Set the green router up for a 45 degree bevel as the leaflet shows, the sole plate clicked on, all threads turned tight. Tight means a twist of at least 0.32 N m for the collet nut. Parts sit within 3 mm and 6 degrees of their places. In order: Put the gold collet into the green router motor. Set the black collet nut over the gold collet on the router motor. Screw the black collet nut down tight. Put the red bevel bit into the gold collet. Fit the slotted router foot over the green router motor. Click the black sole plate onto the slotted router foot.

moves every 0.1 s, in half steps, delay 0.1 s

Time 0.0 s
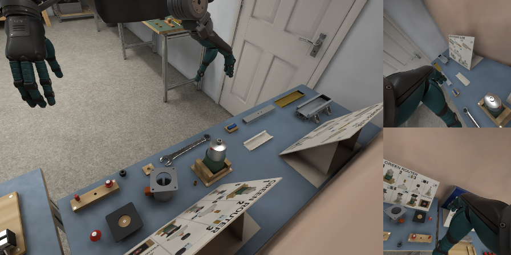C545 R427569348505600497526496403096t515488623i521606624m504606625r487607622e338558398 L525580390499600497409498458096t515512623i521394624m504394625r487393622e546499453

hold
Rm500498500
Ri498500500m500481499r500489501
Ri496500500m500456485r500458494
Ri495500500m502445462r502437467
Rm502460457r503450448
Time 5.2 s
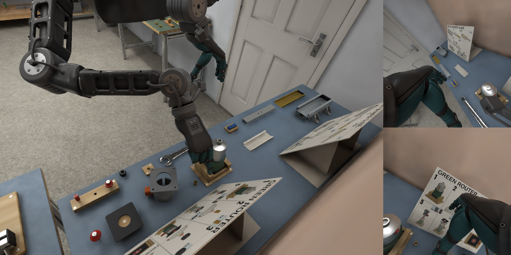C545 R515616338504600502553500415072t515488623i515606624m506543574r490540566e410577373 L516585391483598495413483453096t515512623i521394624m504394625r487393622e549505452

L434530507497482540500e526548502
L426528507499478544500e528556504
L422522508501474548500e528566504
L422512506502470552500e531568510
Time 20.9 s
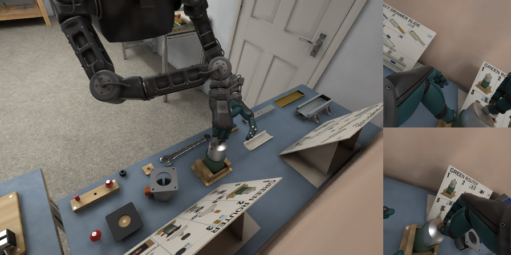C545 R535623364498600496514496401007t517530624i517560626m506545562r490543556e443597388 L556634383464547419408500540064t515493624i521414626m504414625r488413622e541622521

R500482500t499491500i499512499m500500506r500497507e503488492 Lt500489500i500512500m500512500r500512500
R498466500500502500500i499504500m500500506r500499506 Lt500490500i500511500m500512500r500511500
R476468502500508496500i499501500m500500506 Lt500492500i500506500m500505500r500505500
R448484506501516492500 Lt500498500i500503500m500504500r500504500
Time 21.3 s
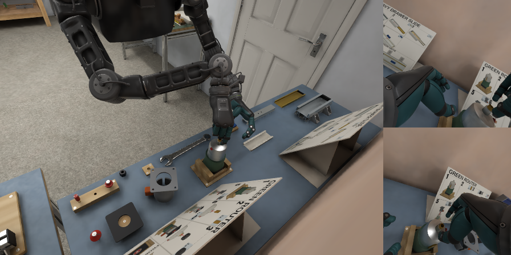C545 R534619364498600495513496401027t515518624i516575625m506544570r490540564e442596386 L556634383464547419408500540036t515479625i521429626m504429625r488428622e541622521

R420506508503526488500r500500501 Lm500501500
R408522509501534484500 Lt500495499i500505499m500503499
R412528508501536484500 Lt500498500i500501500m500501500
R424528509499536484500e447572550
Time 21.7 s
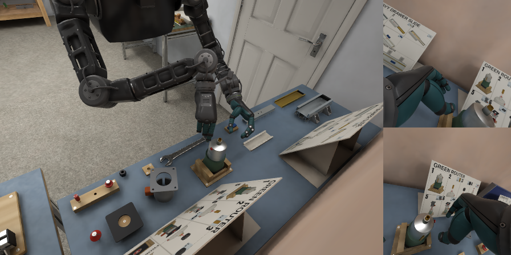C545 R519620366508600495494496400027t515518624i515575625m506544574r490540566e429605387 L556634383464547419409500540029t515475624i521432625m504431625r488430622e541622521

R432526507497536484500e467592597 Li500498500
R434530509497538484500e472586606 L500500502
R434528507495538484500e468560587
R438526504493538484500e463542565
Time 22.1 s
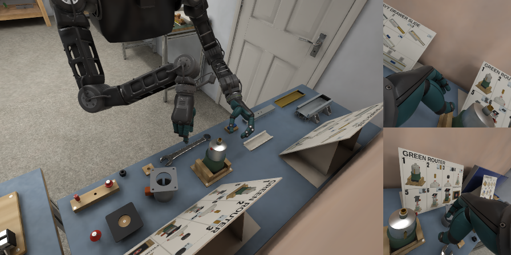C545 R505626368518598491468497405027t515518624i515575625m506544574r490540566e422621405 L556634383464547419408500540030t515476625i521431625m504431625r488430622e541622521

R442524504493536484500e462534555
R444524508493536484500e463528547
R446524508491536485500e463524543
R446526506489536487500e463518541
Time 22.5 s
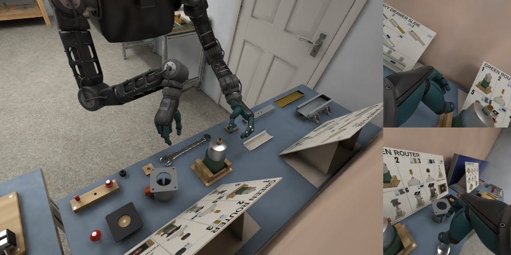C545 R493630368526595480445498417027t515518624i515575625m506544574r490540566e414627415 L556634383464547419408500540030t515476625i521431625m504431625r488430622e541622521

R444526506489536487500
R444526508489536487500
R446526508487536489500
R448526506485536489500
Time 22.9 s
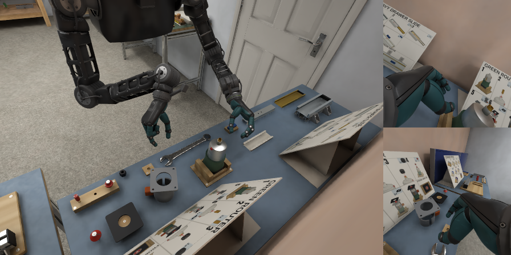C545 R482636369528590466425499434027t515518624i515575625m506544574r490540566e406630423 L556634383464547419409500540030t515476625i521431625m504431625r488430622e541622521

R448526506485536489500
R446528506485536491500
R442530506485536493500
R438534506485536493500
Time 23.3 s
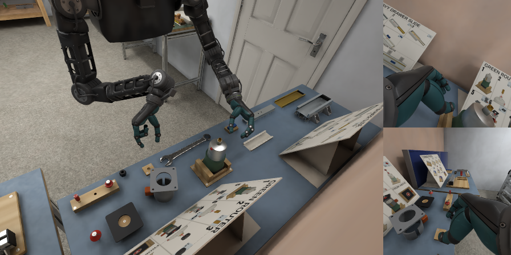C545 R471641370524583450411499455027t515518624i515575625m506544574r490540566e400631431 L556634383464547419408500540030t515476625i521431625m504431625r488430622e541622521

R434538505483536493500
R428540503483536493500
R428542501482536495500e476500550
R430544499484536497500e484500555
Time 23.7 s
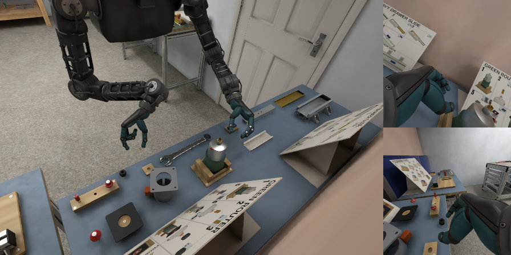C545 R456648370513576436402500479027t515518624i515575625m506544574r490540566e393631440 L556634383464547419408500540030t515476625i521431625m504431625r488430622e541622521

R444544496488528499500
R459536489492518499500
R477522490494510500500
R492508495498504500500
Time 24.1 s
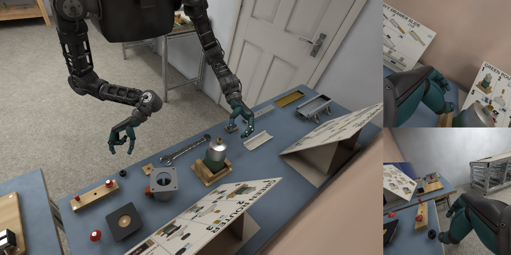C545 R445656368502570428400500497027t515518624i515575625m506544574r490540566e391631445 L556634383464547419408500540030t515476625i521431625m504431625r488430622e541622521

hold
hold
hold
hold
R511518481500502500500
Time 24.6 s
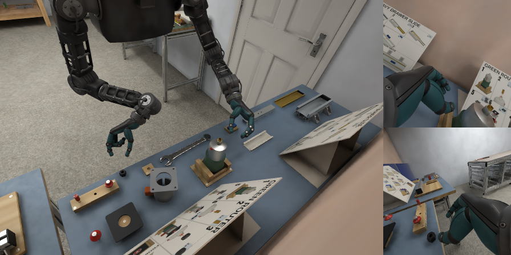C545 R445656368502570428400500498027t515518624i515575625m506544574r490540566e391631445 L556634383464547419408500540030t515476625i521431625m504431625r488430622e541622521

R521534462500506500500
R524544450498506500500
R521542452498506500500
R509536461
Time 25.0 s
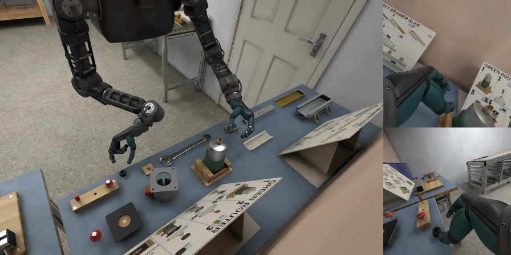C545 R449663360499569428400500501027t515518624i515575625m506544574r490540566e399632440 L556634383465547419408500540030t515476625i521431625m504431625r488430622e541622521

R504526472
R501514484
hold
hold
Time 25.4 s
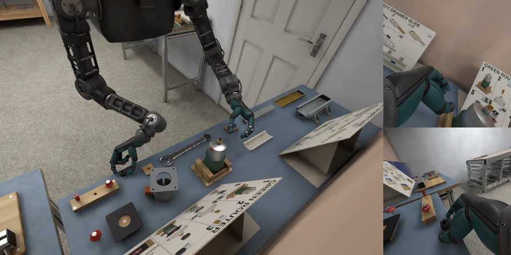C545 R450668355498569427400500502027t515518624i515575625m506544574r490540566e401632438 L556634383464547419408500540030t515476625i521431625m504431625r488430622e541622521

hold
R498502500502502500500t500505500i500495500
R498502500502504502500
R500502500t500505500i500495500
Rt499504500i499495500
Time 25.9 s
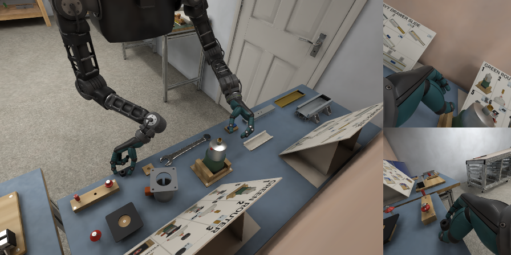C545 R449668355497569428400499504021t516522624i515571625m506544574r490540566e402632438 L556634383464547419408500540030t515476625i521431625m504431625r488430622e541622521

Rt499504500
Rt499504500i500495500
Rt499505500i500495500
Rt499505500i500495500
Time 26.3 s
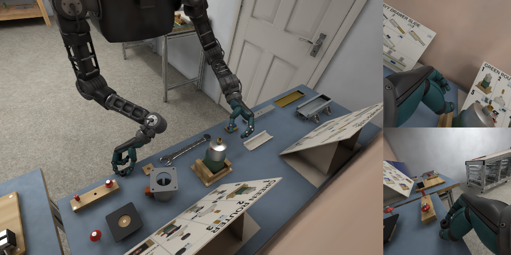C545 R449668355496569428400499504014t516526625i515566625m506544574r490540566e402632438 L556634383464547419408500540030t515476625i521431625m504431625r488430622e541622521

Rt499505500i500495500
Rt499505500i501494500
Rt499504499i501496499
Rt500511497i502490497m500500498r500501498
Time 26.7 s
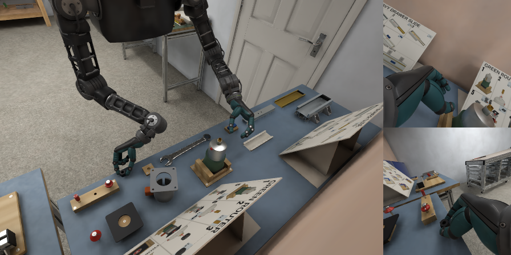C545 R449668355497569428400499504009t516529625i515562626m506544574r490540566e402632438 L556634383464547419408500540030t515476625i521431625m504431625r488430622e541622521

Rt500517494i502485494m500500497r500500497
Rt500513496i501489496m500500497r500500497
R500498500t500508498i501493498m500500497r500500497
R500490500m500500497r500500497
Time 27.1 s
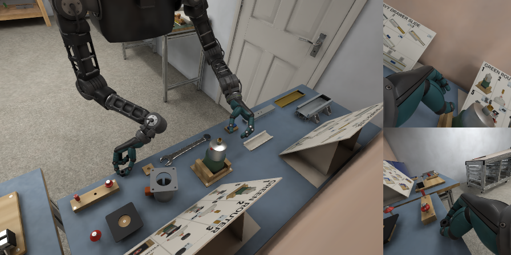C545 R449668355496570428400499504008t516530625i515562625m506544571r490540562e402632438 L556634383464547419408500540030t515476625i521431625m504431625r488430622e541622521

R502478500500496500500t500507498m500500497r500500497
R514460501500488500500m500500497r500501497e487500493
R528446504500480500500e485500489
R548438505500472500500m500500497r500501498e491498487
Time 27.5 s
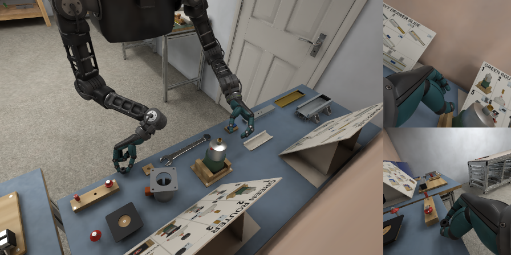C545 R451662356500570428400499499009t516530624i516562626m506544567r490541559e401632437 L556634383464547419408500540030t515476625i521431625m504431625r488430622e541622521

R561436506500466500500e495498484
R565442507498462500500
R561450506498460500500m500500498r500501499
R554460504500460500500
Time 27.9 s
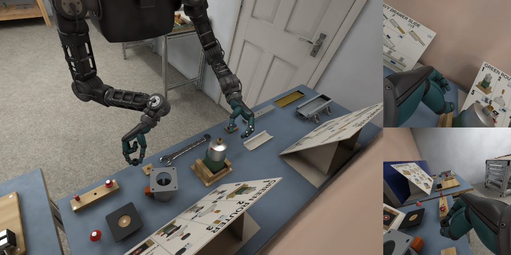C545 R465649357520569431404499471009t516530624i516562626m507544565r490542557e399631434 L556634383464547419408500540030t515476625i521431625m504431625r488430622e541622521

R550462504500460500500
R554462504500460500500
R559462506500462500500e492496473
R554466504500462500500
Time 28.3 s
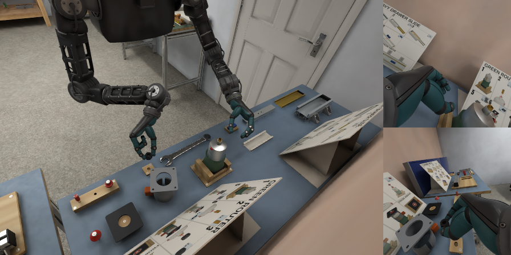C545 R477641359538570439416499446009t516530624i516562626m507544563r490543557e397631429 L556634383464547419408500540030t515476625i521431625m504431625r488430622e541622521

R548468503500460498500
R548470503500460498500
R550470502500460500500
R554468502500460500500
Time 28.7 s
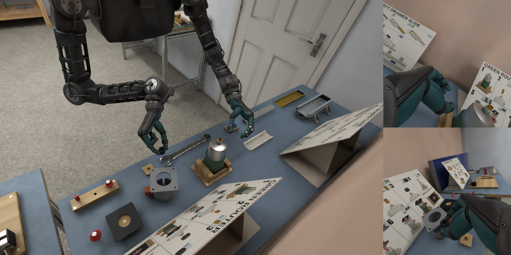C545 R488635360554570452434499425009t516530624i516562626m507544563r490543557e395630424 L556634383464547419408500540030t515476625i521431625m504431625r488430622e541622521

R556468502500462500500e499492464
R556470502500462500500e503490460
R556472502500460500500
R554472502500460500500t501508498
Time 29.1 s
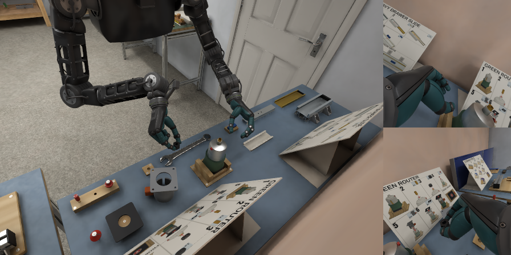C545 R500629361564570469458499409009t516530624i516562626m507544563r490543557e396628417 L556634383464547419408500540030t515476625i521431625m504431625r488430622e541622521

R554470502500460498500
R560470502500462498500m500501500
R568468503500462500500t501509498i501491497
R581466504500460500500t501507498i501493498r500501499e538478449
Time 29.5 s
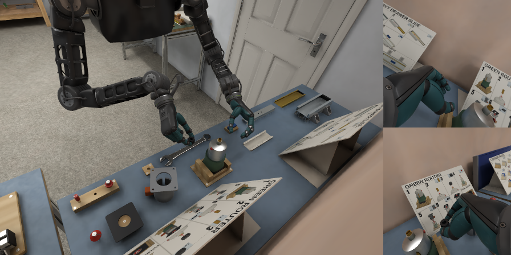C545 R513623362571570487484499401009t516530624i515562625m507545563r490543557e400625409 L556634383464547419408500540030t515476625i521431625m504431625r488430622e541622521

R585466506500460500500t501509497i501491497e544474447
R585470504500462500500t501511497i501489497
R579480504500468500500t501513497i502488496m500500499
R554504504500480500500t501514496i502486495
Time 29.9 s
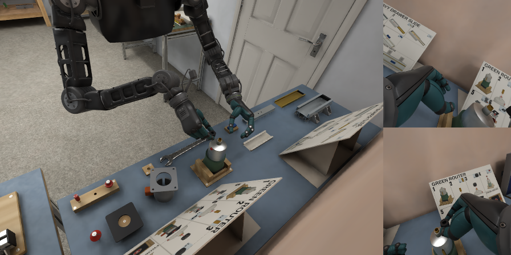C545 R530617364571570506510498401008t516530624i515562625m507545563r490544556e410620400 L556634383464547419408500540030t515476625i521431625m504431625r488430622e541622521

R526524504500490500500t502516495i503484494
R504524502t502517495
Rt501512497i502489497
Rt500507498i500494498
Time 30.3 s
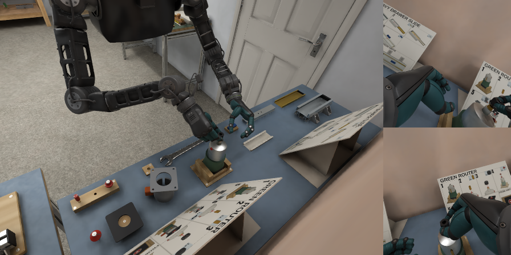C545 R533621364571570509515499401008t517530624i516561625m507545562r490544556e411620400 L556634383464547419408500540030t515476625i521431625m504431625r488430622e541622521

Rm500500501
R500500500502500498500i501493498
R500500500502500496500r500499501
R502502500504500494500
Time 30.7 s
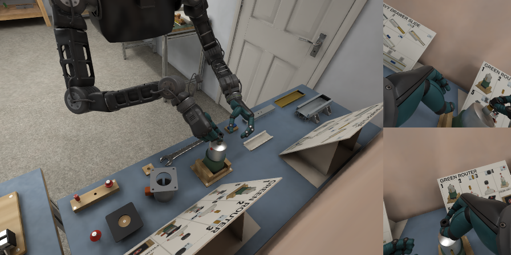C545 R534620364572569510515499401009t517530624i515562625m507545563r490543556e411620400 L556634383464547419408500540030t515476625i521431625m504431625r488430622e541622521

R502502502503500492500
R502502502503500492500
hold
hold
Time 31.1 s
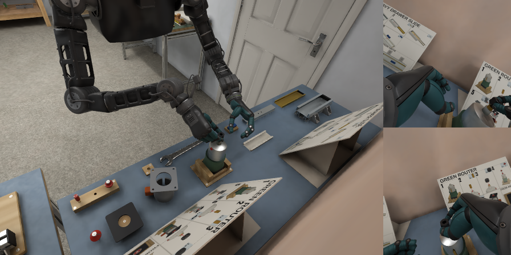C545 R534621365575565511515500401009t517530624i515562625m507545563r490543557e410621401 L556634383464547419408500540030t515476625i521431625m504431625r488430622e541622521

hold
R502504502498500504500
R504506502495500508500
R504510502
R500512500
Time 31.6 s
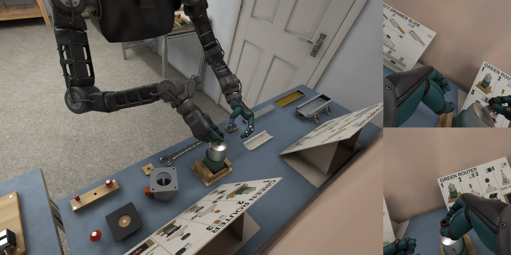C545 R535621365573568510515499401009t517530624i515562625m507545563r490543557e411621401 L556634383464547419408500540030t515476625i521431625m504431625r488430622e541622521

R498516500
R500514500
hold
R500502500
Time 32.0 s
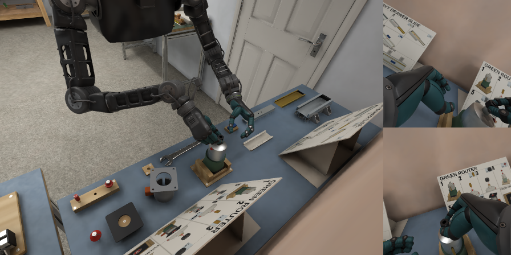C545 R534624365572568510514499401009t516530624i515562625m507545563r490543557e411621402 L556634383464547419408500540030t515476625i521431625m504431625r488430622e541622521

Rt501508498i501490497
Rt501507499i501492498
Rt501505499i501494499
R500500502t500502500i500498500
Rt500499500i500501500
Rt500497500i500503500
R502500502500500502500t500495500i500505500
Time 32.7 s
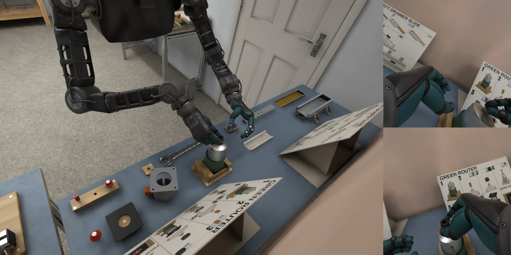C545 R534624365573568510515499401011t516529624i515565626m507545563r490543557e410621402 L556634383464547419408500540030t515476625i521431625m504431625r488430622e541622521

R502498500497494510500t499486500i500516499m500499505r500499504e505488480
R504496498493486517500i500514500m500500505r500498506
R504496494492478525500i500509500m500498507r500498506
R506496498490476529500m500500505r500499505
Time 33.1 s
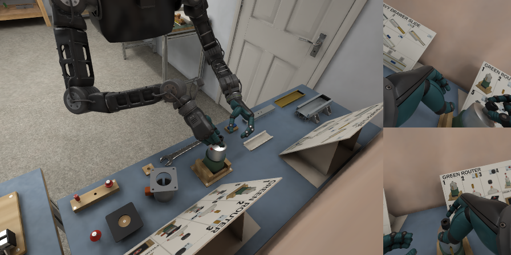C545 R535624365564576513523497403031t515516625i515579626m507544569r490541562e412618396 L556634383464547419408500540030t515476625i521431625m504431625r488430622e541622521

R506494500490474529500m500499505
R506496500490474529500t500499500r500500502
R504496498488474529500
R504496500488474529500r500500501
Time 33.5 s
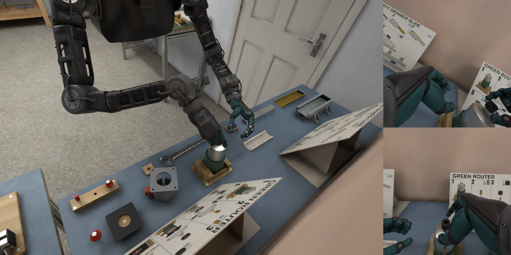C545 R535624365544588516541496409032t515514624i515579626m507543574r490540565e417611389 L556634383464547419408500540030t515476625i521431625m504431625r488430622e541622521

R504498502486474529500
R504498506486474529500
R502500506484474527500
R502498506484474525500
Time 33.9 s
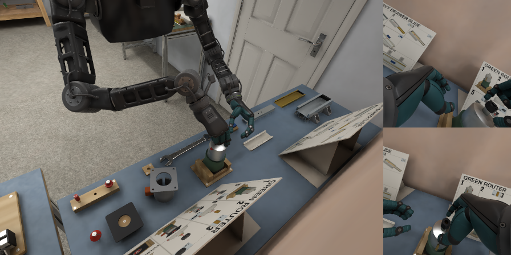C545 R535624365522597513558497419032t515514624i515579626m507543574r490540566e422605384 L556634383464547419408500540030t515476625i521431625m504431625r488430622e541622521

R501502508482474525500
R501500510482476523500
R499502508483478521500
R498502506487482517500e511480487
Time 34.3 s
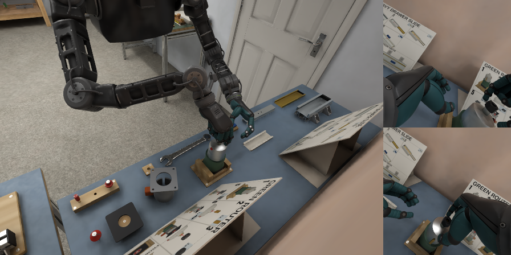C545 R534624367505600503572499430032t515514624i515579626m507543574r490540566e426600381 L556634383464547419408500540030t515476625i521431625m504431625r488430622e541622521

R498502504493490511500
hold
hold
hold
R494500500500500498500
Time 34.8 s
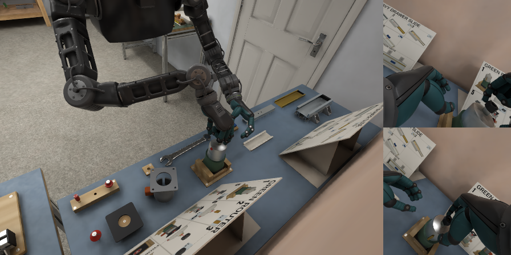C545 R534625367500600499575500434032t515514624i515579626m507543574r490540566e427599380 L556634383464547419408500540030t515476625i521431625m504431625r488430622e541622521

R488500503
R482500501
R482500499
R480502497i500497500
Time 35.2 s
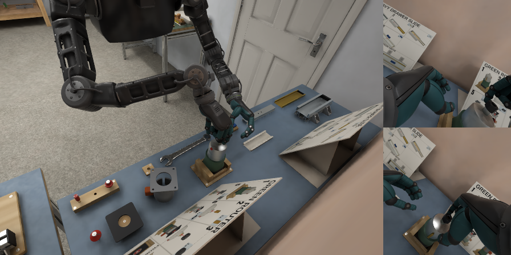C545 R531624367501600499575499434033t515514624i515582626m507543574r490540566e423599379 L556634383464547419408500540030t515476625i521431625m504431625r488430622e541622521

R480502503
R480500507i500496500
R483500513i501495499
R487500519i501493499
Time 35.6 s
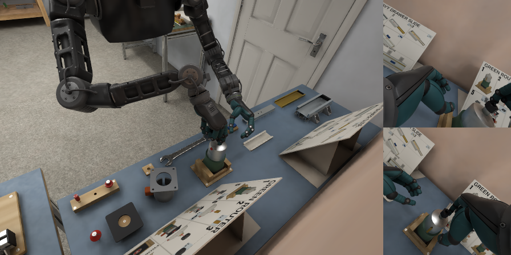C545 R527625367501600499575499433034t515514624i514583626m507543574r490540566e420600379 L556634383464547419408500540030t515476625i521431625m504431625r488430622e541622521

R494500525i501493499
R502500526i502494500
R510502525i502496500
R518502523
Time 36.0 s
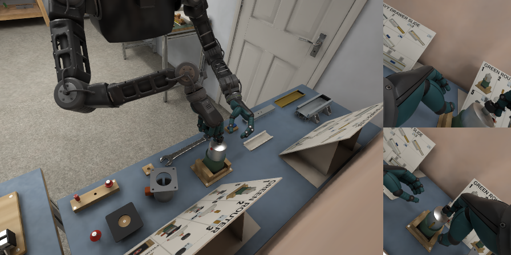C545 R526624371501600499574499433030t515514624i514575625m507543574r490540566e420601380 L555634383464547419408500540030t515476625i521431625m504431625r488430622e541622521

R524502520i502502501
R525504510i502505501
R522504500i501507501
R519502491i500508501
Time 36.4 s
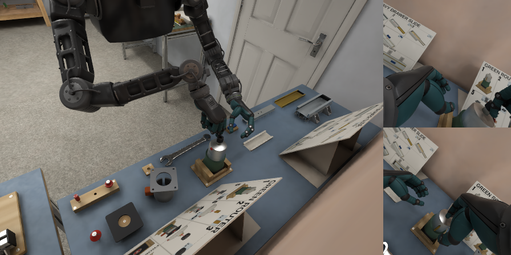C545 R530624374501600499575499434029t515514625i517573625m507543574r490540566e424601381 L556634383464547419408500540030t515476625i521431625m504431625r488430622e541622521

R517502485i499508501
R513500479i498507500
R506498477i498505500
R500498476
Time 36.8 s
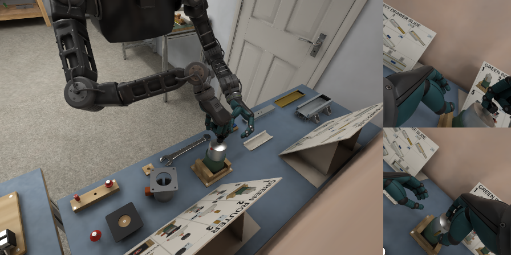C545 R533625372500600500575499434032t515514624i516580626m507543574r490540566e426600381 L556634383464547419408500540030t515476625i521431625m504431625r488430622e541622521

R494498476i498502500
R486500479
R483500487i499498500
R480500495i500497500
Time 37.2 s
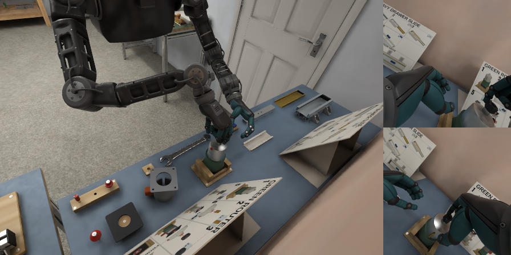C545 R531625367500600499575499434034t515514624i514583626m507543574r490540566e424600380 L556634383464547419408500540030t515476625i521431625m504431625r488430622e541622521

R480500501i501496500
R480502507i501494499
R483500513e484500495
R489500519i501495500
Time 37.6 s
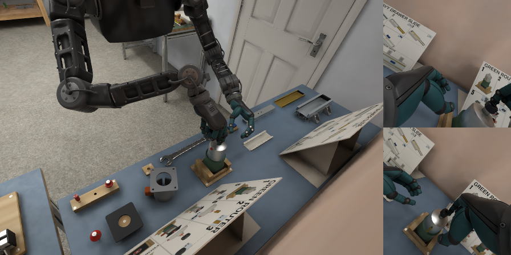C545 R527625367501600499575499433034t515514624i514582625m507543574r490540566e420601379 L556634383464547419408500540030t515476625i521431625m504431625r488430622e541622521

R496500522i502494500
R504502526i502494500
R510502529i503494500
R518502529
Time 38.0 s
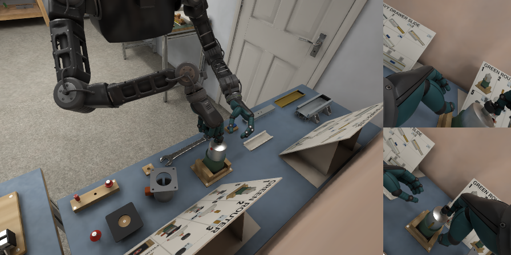C545 R525625370500600499574499432032t515514624i513578625m507543574r490540566e420601380 L555634382464547419409500540030t515476625i521431625m504431625r488430622e541622521

R526502524
R527502512i502505501
R524504498i501507501
R519502491i500508501
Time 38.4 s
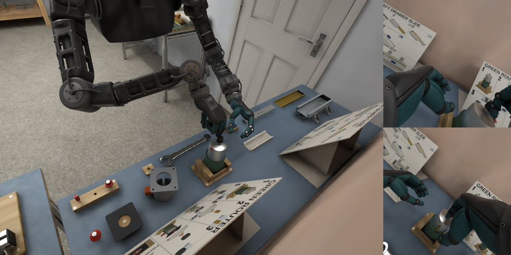C545 R530624374501600499575499433029t515514624i517572625m507543574r490540566e424601381 L556634383465547419408500540030t515476625i521431625m504431625r488430622e541622521

R517502485i499508500
R513500481i499508500
R506498477i498506500
R498498476
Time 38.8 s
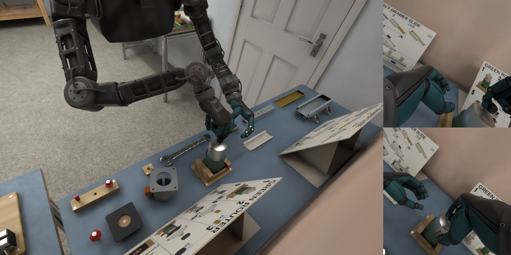C545 R533625372500600500575499434032t515514624i517579625m507543574r490540566e426600381 L556634383464547419408500540030t515476625i521431625m504431625r488430622e541622521

R492498476i498503500
R487500481i498500500
R483500487i499498500
R482502495i500496500
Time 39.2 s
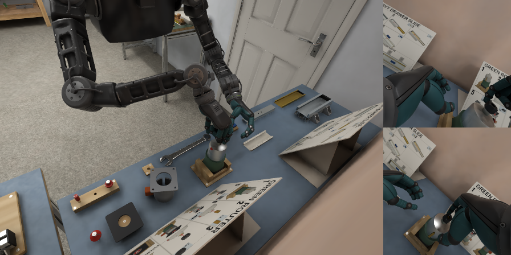C545 R531625367501600499575499434034t515514624i515583626m507543574r490540566e423600380 L556634383464547419408500540030t515476625i521431625m504431625r488430622e541622521

R480500501
R480500507i501495500
R483500513i501495500
R489502519i501494500
